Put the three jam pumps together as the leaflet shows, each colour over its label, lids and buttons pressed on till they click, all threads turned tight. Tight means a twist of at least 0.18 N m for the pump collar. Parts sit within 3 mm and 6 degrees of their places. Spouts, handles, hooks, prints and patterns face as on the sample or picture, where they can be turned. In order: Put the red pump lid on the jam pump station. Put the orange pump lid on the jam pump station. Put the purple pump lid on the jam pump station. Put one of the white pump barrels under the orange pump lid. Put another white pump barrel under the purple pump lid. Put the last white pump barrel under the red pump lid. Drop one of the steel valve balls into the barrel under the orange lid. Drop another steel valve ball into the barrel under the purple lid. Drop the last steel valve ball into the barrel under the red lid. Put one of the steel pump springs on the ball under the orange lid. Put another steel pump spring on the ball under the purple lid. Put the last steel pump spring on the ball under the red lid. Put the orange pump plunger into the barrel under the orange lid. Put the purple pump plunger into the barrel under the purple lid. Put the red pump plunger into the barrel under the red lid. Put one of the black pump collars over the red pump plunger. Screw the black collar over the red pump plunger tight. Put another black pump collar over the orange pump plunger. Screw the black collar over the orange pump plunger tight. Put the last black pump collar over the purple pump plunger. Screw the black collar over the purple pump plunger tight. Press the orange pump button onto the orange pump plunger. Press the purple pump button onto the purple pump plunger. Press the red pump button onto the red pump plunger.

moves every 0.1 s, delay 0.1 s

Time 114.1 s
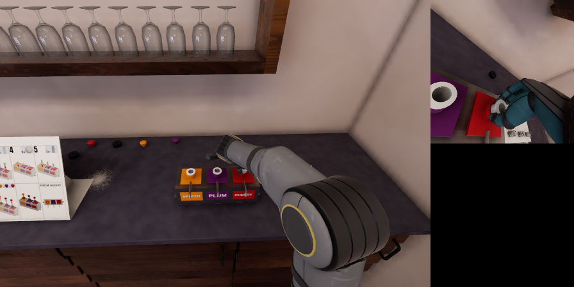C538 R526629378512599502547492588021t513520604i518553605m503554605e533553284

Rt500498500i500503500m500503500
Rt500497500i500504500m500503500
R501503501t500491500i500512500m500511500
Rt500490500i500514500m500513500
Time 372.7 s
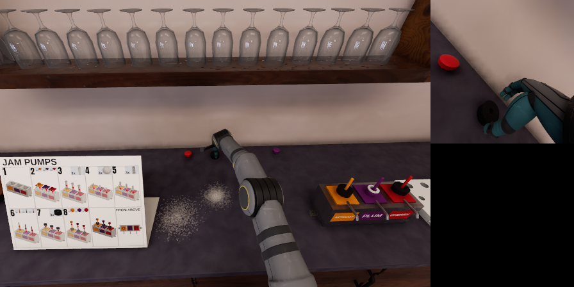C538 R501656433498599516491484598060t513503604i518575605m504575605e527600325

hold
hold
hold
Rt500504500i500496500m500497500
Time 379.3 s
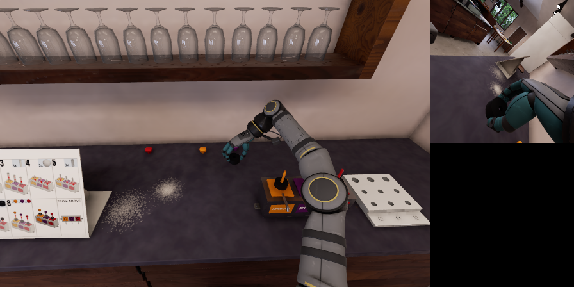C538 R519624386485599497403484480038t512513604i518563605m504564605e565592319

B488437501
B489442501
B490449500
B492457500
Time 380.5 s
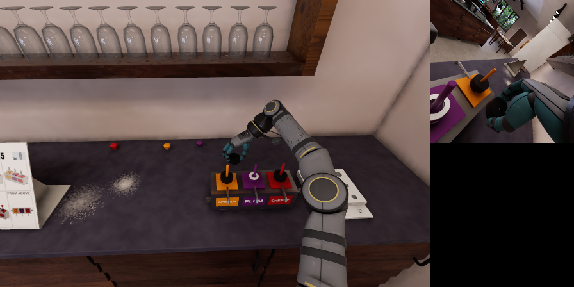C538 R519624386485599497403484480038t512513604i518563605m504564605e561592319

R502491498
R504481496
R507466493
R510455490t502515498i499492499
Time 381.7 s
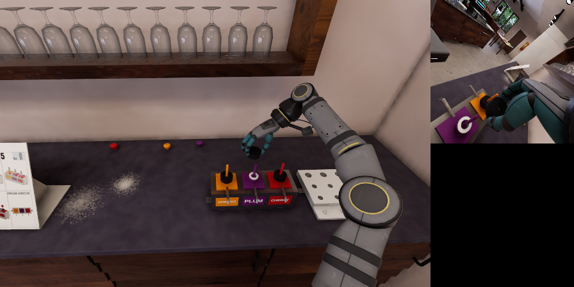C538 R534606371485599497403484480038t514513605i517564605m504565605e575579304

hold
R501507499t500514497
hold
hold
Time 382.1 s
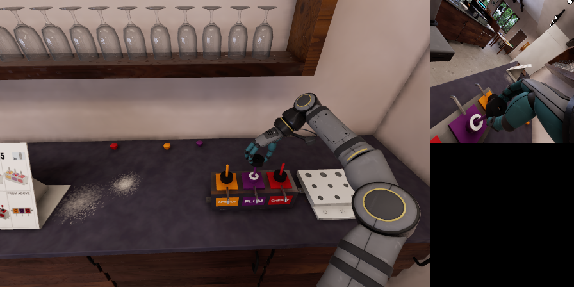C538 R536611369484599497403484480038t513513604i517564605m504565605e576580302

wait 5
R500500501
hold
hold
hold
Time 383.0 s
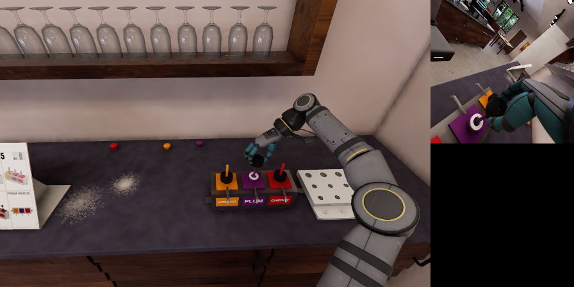C538 R535611370485599497403484480038t513513604i517564605m504565605e576580303

hold
hold
Rt499514498
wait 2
R500505499500500499500
R500511498499501498500e504503498
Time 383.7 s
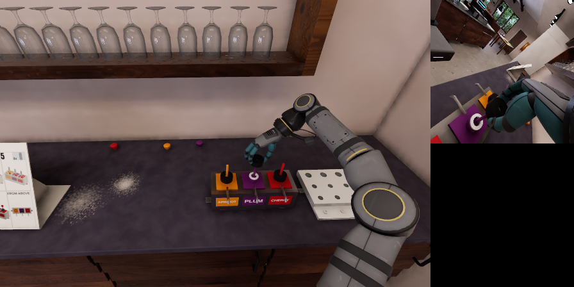C538 R535611370485599497403484480038t512513604i517563605m504565605e576580303

R500515498
R499515499
R500513500
R500511500
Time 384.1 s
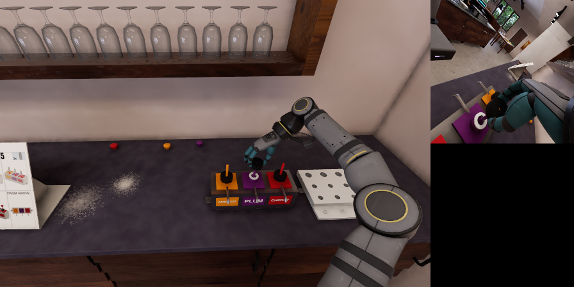C538 R535615369486599496403486481038t512513604i517563605m504565605e578581302

hold
hold
hold
hold
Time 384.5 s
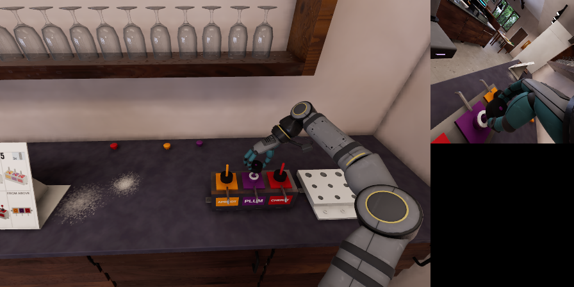C538 R535617369486599496403486481038t512513604i517563605m504565605e578581302

R500503500500496500500t502514498
R500506501500493500500
R500509501500489500500
R499511502500488500500
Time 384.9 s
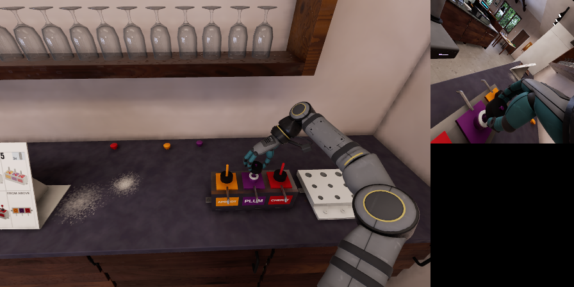C538 R535619369486599495404486476038t513513604i517563605m504565605e577583304

R499512501500486500500
R499512501500486500500
R500513501500486500500
R500512501500487500500
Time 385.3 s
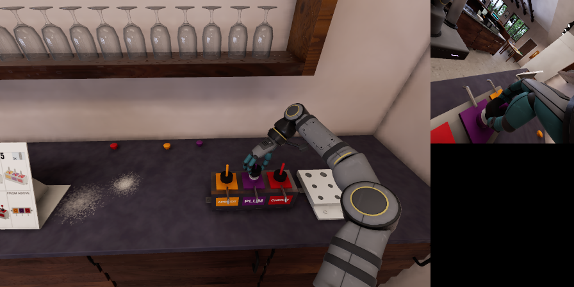C538 R535623369487599493409486462038t513513604i517563605m504564605e575586308

R500512501500489500500
R500511501500492500500
R500511500
R500510500
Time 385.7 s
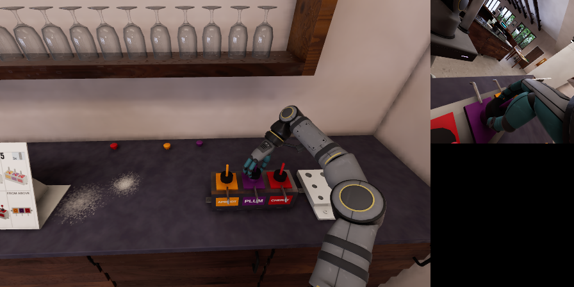C538 R535626370488599492413485453038t513513604i517563605m504564605e573589311

R500507500
hold
hold
R500502500500512500500
R500502500500526500500
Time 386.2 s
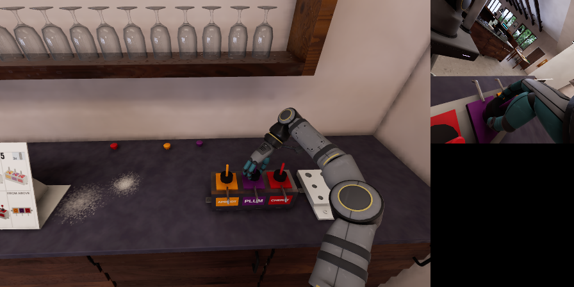C538 R535628370488599492413486452038t513513604i517564605m504565605e574589311

R499501499500545500500
R499501499500560500500e534465438
R498501499500570500500
R498501499500575501500
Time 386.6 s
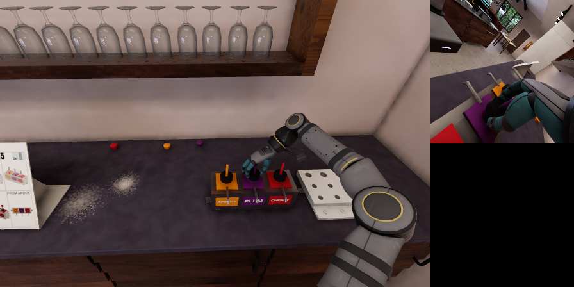C538 R535628370487599499401487496038t513513604i517564605m504564605e583580295

R497501500500576501500
R497501500500576501500
R498501501500574501500
R498501502501572501500
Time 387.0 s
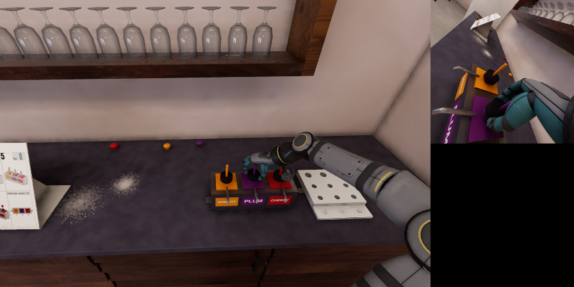C538 R534628370490599509429487569038t512512605i517563605m504564605e572560275

R499502502501560500500
R500502502501545500500
R500503501500533500500
R500503501499527500500
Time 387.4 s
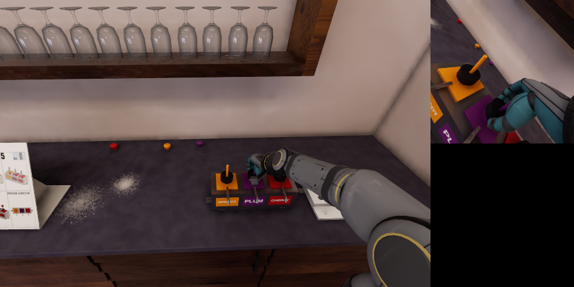C538 R534628370497599514484485598038t512513604i517563605m504564605e545550269

R500503501499525500500
R500502501500524501500
R500502501500529501500
R500502502501537500500
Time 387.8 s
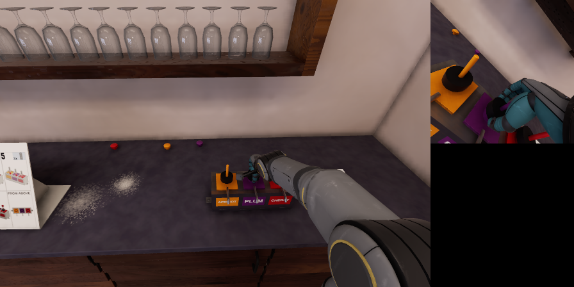C538 R534629370500599513510487599038t512514604i517564605m504565605e540549269

R501502503501546500500e474503516
R502501504501556499500e452508523
R503500504501565499500e430517529
R503499504501571498500e415530535
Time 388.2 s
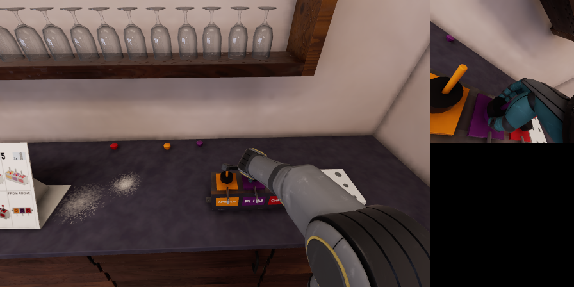C538 R534629371506599511556487582038t513514604i517564605m504565605e529551275

R502499504501575498500
R502500503501575499500i500493499m499497500
R502501502500575500500t501514498i500494499
R501502501500568500500t501507500i500498500m500499500
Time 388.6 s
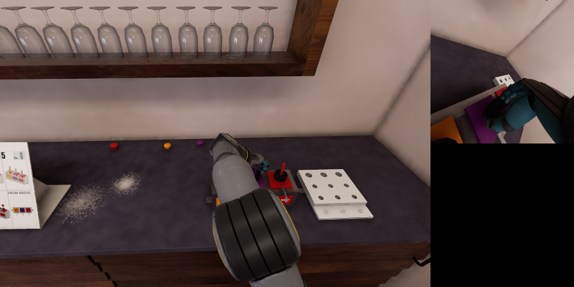C538 R536628372514599504597486518038t512511604i517562605m503563605e506565290

R501502501499558500500t501500500i500501500m501500500
R500501500499540500500t501499500i500502500m501501500e496540540
Rt501499500i500503500m501502500
R498499499500510501500t501499500i500503500m500503500
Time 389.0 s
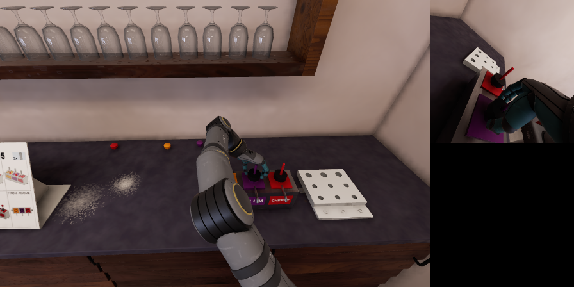C538 R536629371514599495590485460042t512509604i517563605m504564605e503578304

Rt501497500i500504500m500504500
Rm500504499
R500498500500500500500t501499500i500503500
Rt500501500i500503500m500502500
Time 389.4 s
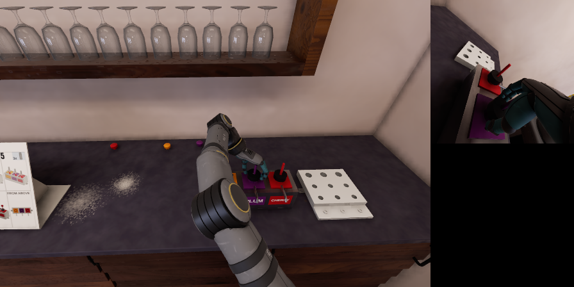C538 R535629371513599495588486455048t513507604i517567605m504568605e503579305

Ri500503500
hold
R501499501m499500500
hold
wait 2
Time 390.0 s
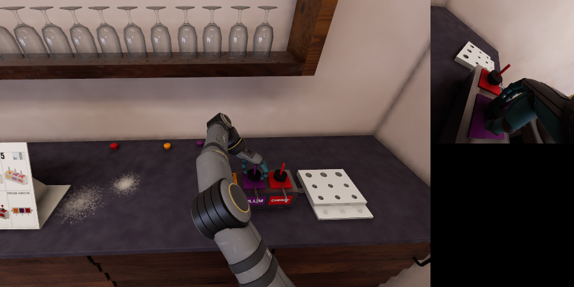C538 R535629371513599495588486455049t513508604i518570605m503570605e503579305

R502499499501500504500
R502499499503500508500
R502499498504500511500
R501500498504498511500
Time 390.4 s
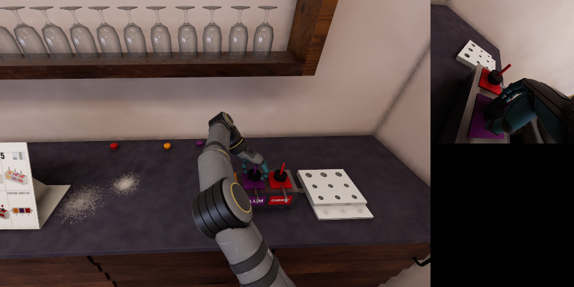C538 R535629371507600497589492455049t513508604i518570605m503570605e504577304

R501500499503488508500
R500500500502474505500
R500499500501455502500e503467462
R500499500500440501500
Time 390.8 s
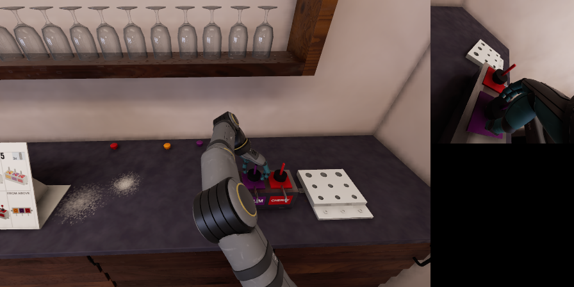C538 R535629371500600500597500475049t513508604i518570605m503570605e505571297

R500499499500431500500e527454447
R499500499500426500500
R498500499500425500500
R498501499500425500500
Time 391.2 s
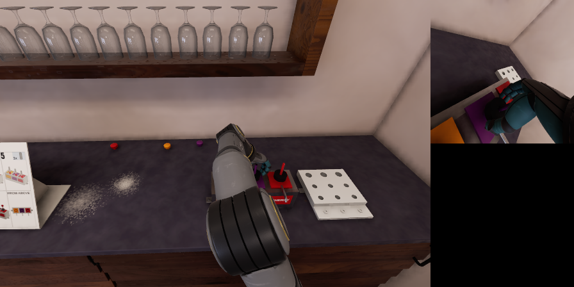C538 R535628371500600500587500549049t513508604i518570605m503570605e514557281

R498501499500430500500
R499501499500436500500
R499500499501442500500
R500499500501449500500
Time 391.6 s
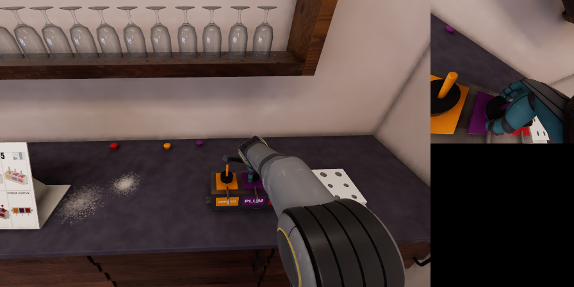C538 R534629370500600498533502595049t513508604i518570605m503570605e532550273

R502498500501454500500
R503498501501457500500
R502498501501455500500
R501498501501451500500
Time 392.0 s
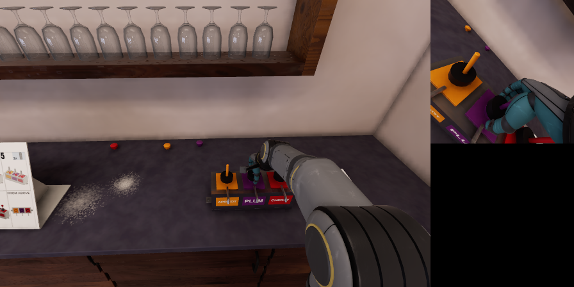C538 R535629370500600498485502599049t513508604i518570605m503570605e535550274

R500499501502446501500e483508530
R500498502502439502500e473516545
R500498502502433502500e466527560
R500497502502428502500e466539570
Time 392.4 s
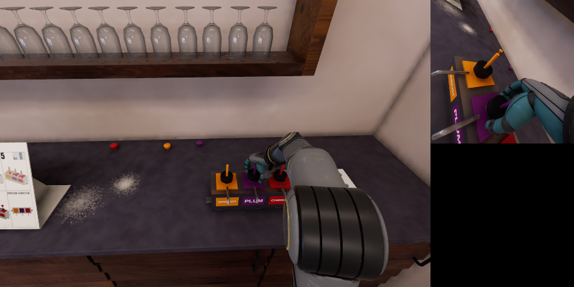C538 R535628370501600498431502572049t513508604i518570605m503570605e529554286

R500498501502425501500e475547571
R500499500501423501500
R501501499500424501500t500503500i500498500m500498500
R502501499499433501500t500505500i500495500m500495500
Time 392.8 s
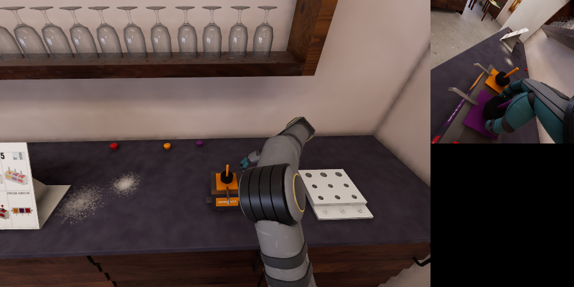C538 R535628370501600501400501499049t513509604i518570605m503570605e524568306

R502501499498445501500t500505500
R502500499499464501500t500505500i500495500m500495500
R501500499499480500500t500504500i500501500m501500500
Ri500498500m500499500
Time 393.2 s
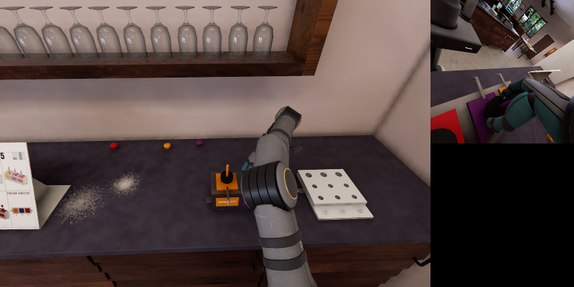C538 R535628370500600500412500452041t513513605i517566605m503566605e527576314

Rt500508499i500494499m500498499
Rt500513498i500490499m500495499
Ri500492499
Rt500514498i500491499m501494499
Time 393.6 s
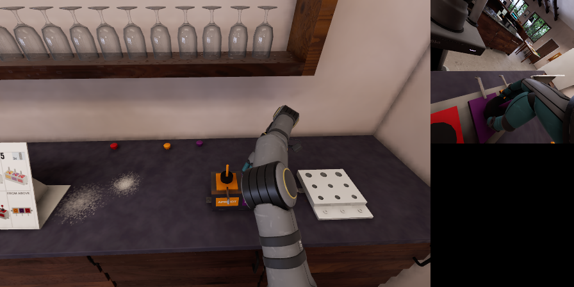C538 R535628370500600500413500450039t513514604i518565605m503565605e526576314

hold
Rt500510498i500494499m500496499
hold
hold
R500500500500512500500t501510499
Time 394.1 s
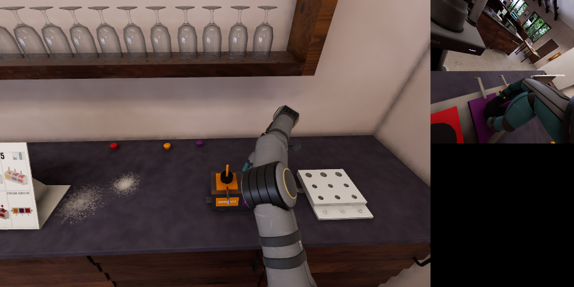C538 R535628370500600500413500451039t513514604i518565605m503565605e526576314

R500500500500526500500
R500500500501546500500
R499500500501560500500
R499500500500569500500
